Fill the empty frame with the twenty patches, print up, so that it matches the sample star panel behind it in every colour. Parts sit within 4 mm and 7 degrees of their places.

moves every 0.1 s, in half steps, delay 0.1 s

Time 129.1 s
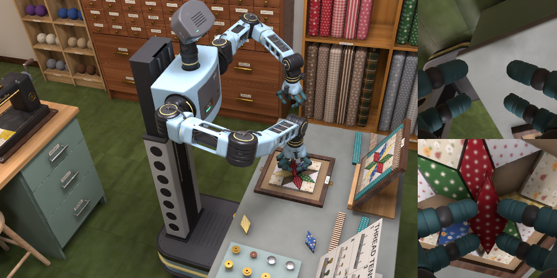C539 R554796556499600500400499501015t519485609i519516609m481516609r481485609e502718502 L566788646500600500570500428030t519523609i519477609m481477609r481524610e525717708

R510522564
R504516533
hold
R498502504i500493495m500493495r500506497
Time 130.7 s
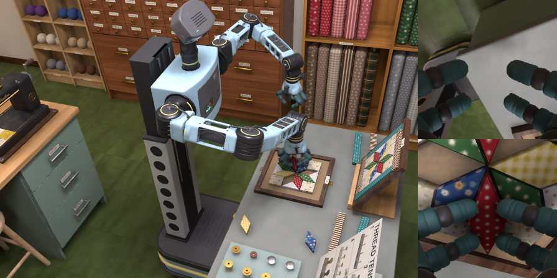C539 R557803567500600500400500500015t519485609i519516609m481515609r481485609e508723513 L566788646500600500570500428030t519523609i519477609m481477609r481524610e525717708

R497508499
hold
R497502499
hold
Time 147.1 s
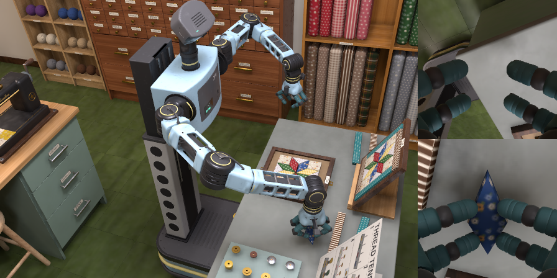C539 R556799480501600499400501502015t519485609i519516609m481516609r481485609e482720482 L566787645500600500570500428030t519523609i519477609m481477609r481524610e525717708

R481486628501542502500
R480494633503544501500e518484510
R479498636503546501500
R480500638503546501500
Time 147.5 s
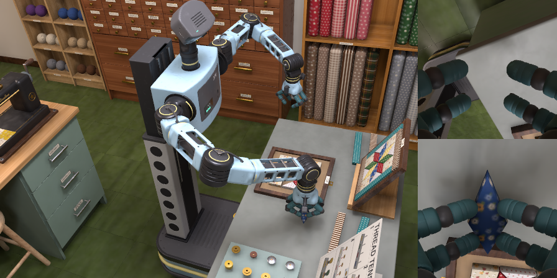C539 R553796500500600499403500524015t519485609i519516609m481516609r481485609e483716482 L566788645500600500570500428030t519523609i519477609m481477609r481524610e525717708

R482500637501546502500
R482500637501544502500
R481500635500544500500
R481504631502542499500
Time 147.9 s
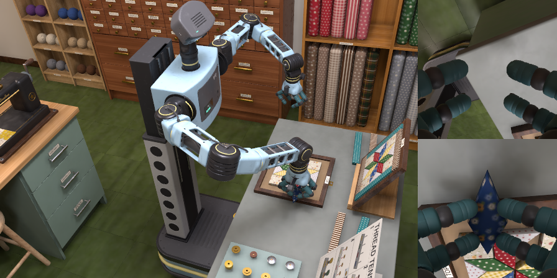C539 R551796523500600499413500549015t519485609i519516609m481516609r481485609e489715486 L566788646500600500570500428030t519523609i519477609m481477609r481524610e525717708

R482510621502540499500
R484516594503532501500
R489520563503522501500
R493516535502512499500
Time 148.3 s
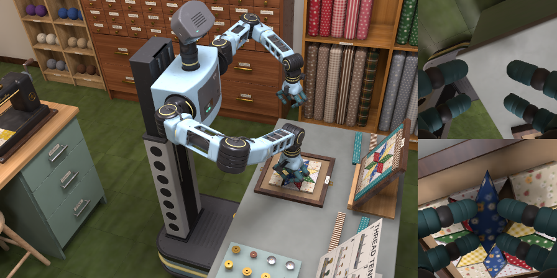C539 R549797543500600499426500568015t519485609i519516609m481516609r481485609e496716494 L566788646500600500570500428030t519523609i519477609m481477609r481524610e525717708

hold
hold
hold
hold
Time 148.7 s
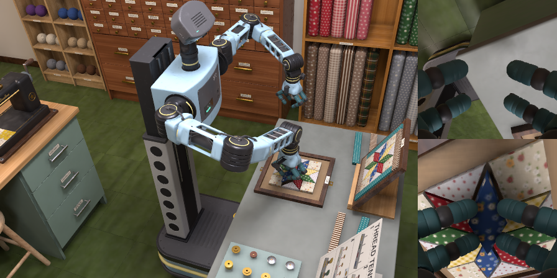C539 R548800547500600500430500571015t519485609i519516609m481516609r481485609e498718496 L566788646500600500570500428030t519523609i519477609m481477609r481524610e525717708

R496502498
R496504498
R496508498
R498512497
R498512497
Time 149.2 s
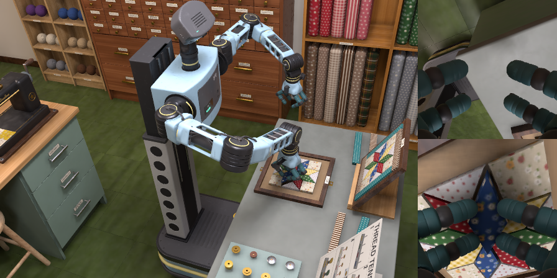C539 R548800547500600500430500571015t519485609i519516609m481516609r481485609e498718496 L566788646500600500570500428030t519523609i519477609m481477609r481524610e525717708

R497512499
R497510499
R497512499500502500500
R497512499
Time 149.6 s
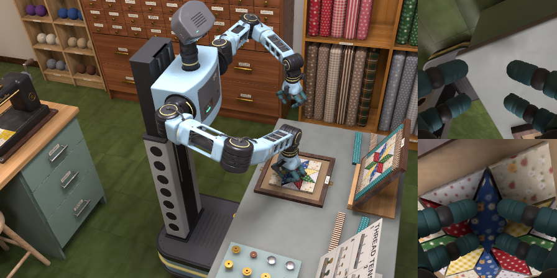C539 R548803547500600500430500571015t519485609i519516609m481516609r481485609e498719496 L566788646500600500570500428030t519523609i519477609m481477609r481524610e525717708

R497512499
R497510499
hold
hold
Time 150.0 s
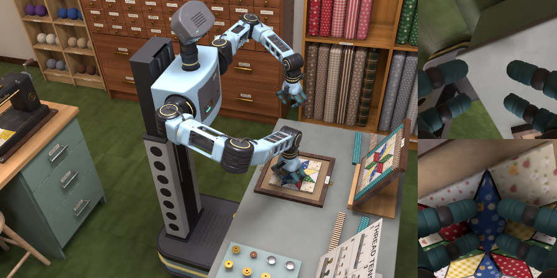C539 R548805547500600500431500572015t519485609i519516609m481516609r481485609e498720496 L566788646500600500570500428030t519523609i519477609m481477609r481524610e525717708

hold
Rt500504498m500493496r500506496
Rt500502499i500497498m500497498r500503498
Rt500499500i500501500m500501500r500499500
Rt500497500i500503500m500503500r500497500
Rt500495500i500505500m500505500r500495500
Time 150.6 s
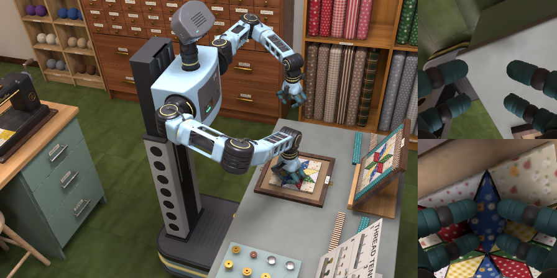C539 R548805547500600500431500572015t519484609i519516609m481516609r481485609e498721496 L566788646500600500570500428030t519523609i519477609m481477609r481524610e525717708

Rt500493500i500507500m500507500r500492500
Rr500494500
hold
hold
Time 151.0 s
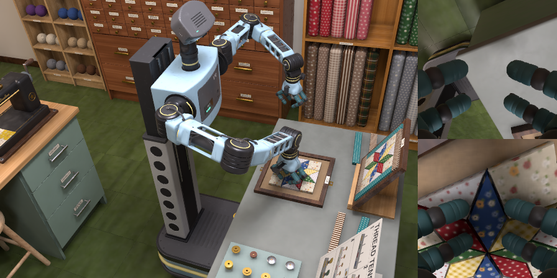C539 R548805547500600500431500572028t519478609i519522609m481522609r481478609e498720496 L566788646500600500570500428030t519523609i519477609m481477609r481524610e525717708

R497498499
R497496499
R499488498
R499478498
R497462499500498500500
R497448499
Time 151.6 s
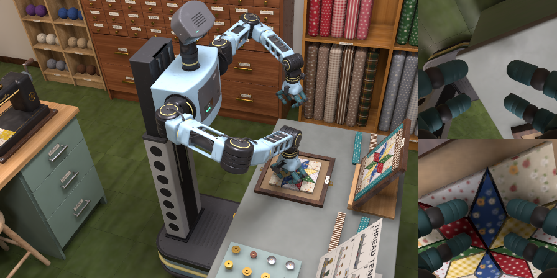C539 R548803547500600500431500572030t519477609i519523609m481523609r481477609e498720496 L566788646500600500570500428030t519523609i519477609m481477609r481524610e525717708

R497444499500496500500
R497452499500496500500
R497466499
hold
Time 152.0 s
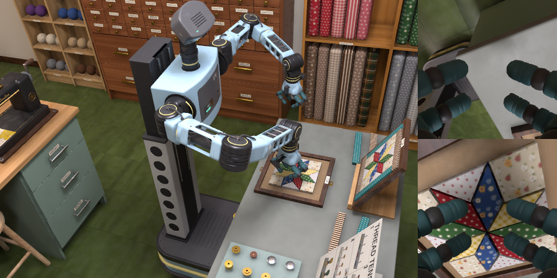C539 R548795547500600500429500571030t519477609i519523609m481523609r481477609e497716495 L566788646500600500570500428030t519523609i519477609m481477609r481524610e525717708

hold
hold
hold
B500501498
B499505490
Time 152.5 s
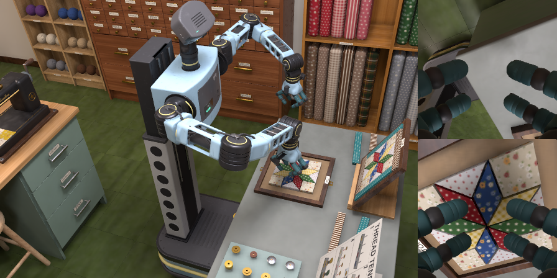C539 R548793547500600500429500570030t519477609i519523609m481523609r481477609e497715494 L566788646500600500570500428030t519523609i519477609m481477609r481524610e525717708

B498511477
R498500501500498500500 B497518463
Re501494502 B496525450
B495531439
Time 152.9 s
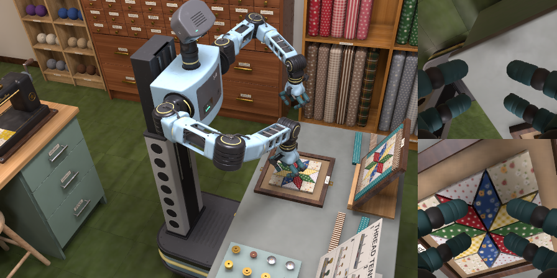C539 R545793545500600500433500574030t519477609i519523609m481523609r481477609e491715496 L569787642500600500565500424030t519523609i519477609m481477609r481524610e533717708

R500498503500500500500 B495534431
B495536427
B495536426
B495535428
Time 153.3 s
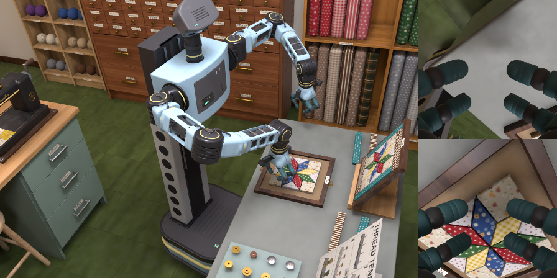C539 R537793542500600500449500586030t519477609i519523609m481523609r481477609e474714504 L580788632500600500549500413030t519523609i519477609m481477609r481524610e556717703

B495533434
B495529442
B496524452
B497517465
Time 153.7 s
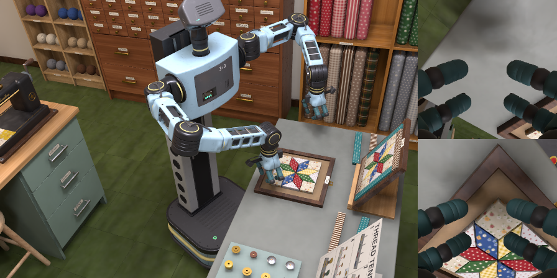C539 R527793540500600500467500594030t519477609i519523609m481523609r481477609e459714516 L587788620500600500531500405030t519523609i519477609m481477609r481524610e579717694

B498510479
hold
hold
hold
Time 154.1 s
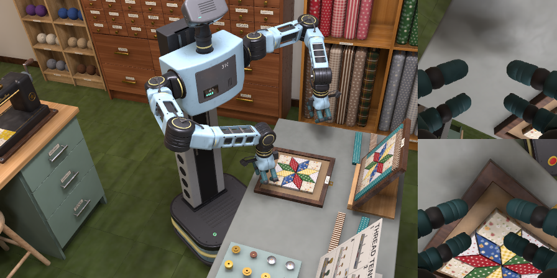C539 R524793540500600500474500596030t519477609i519523609m481523609r481477609e453714520 L590788615500600500524500403030t519523609i519477609m481477609r481524610e586717690

hold
hold
R482498495 L515502497500488500500t500501501i500499500m500499500r500501500
R462496486 L537506491500474500500
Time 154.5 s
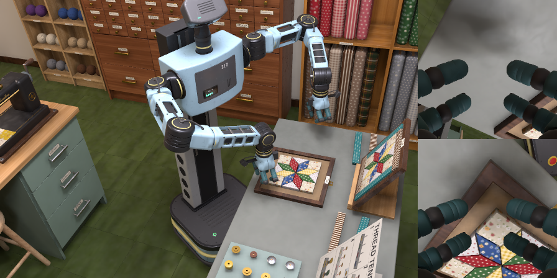C539 R524793540500600500474500596030t519477609i519523609m481523609r481477609e454714520 L589788616500600500524500403030t519523609i519477609m481477609r481524610e586717690

R430494473 L571514479500450500500t500501500
R405492465 L599520472500430500500
R385492456 L623524467501414498500
R375490453 L633524465499408497500
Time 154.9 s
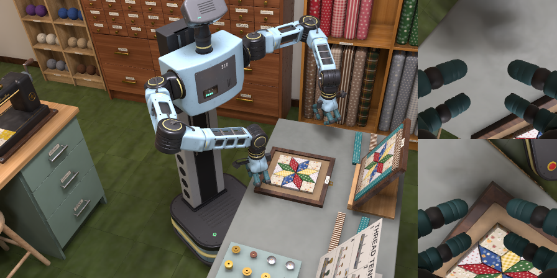C539 R515792536500600500474500596030t519477609i519523609m481523609r481477609e444713518 L599790613499600500546501411032t519524609i519476609m481476610r481524610e588717686

R369490452 L634526466499408497500
R366490453e364492512 L627528467499412497500
R367490451 L603530474500428496500
R367490451 L574528481500448496500
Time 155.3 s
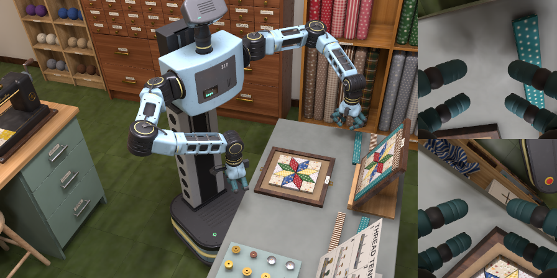C539 R494791529501600500474500596030t519477609i519523609m481523609r481477609e421712517 L621795607498600500584502446032t519524609i519476609m481476610r481524610e593718674

R367490451 L541518491500470496500
R366490452 L518508496
R371488453
R378490456 L500500500
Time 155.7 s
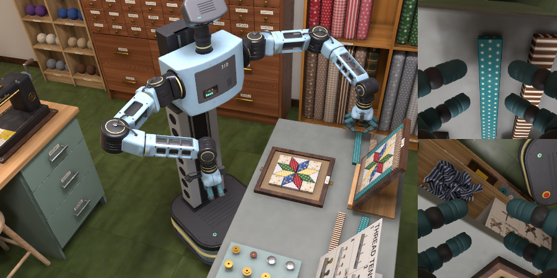C539 R473789520501600500474500596030t519477609i519523609m481523609r481477609e398713525 L631798604499600500594501467032t519524609i519476609m481476610r481524610e594719667

R399492463
R426496473
R457496483
R479498493
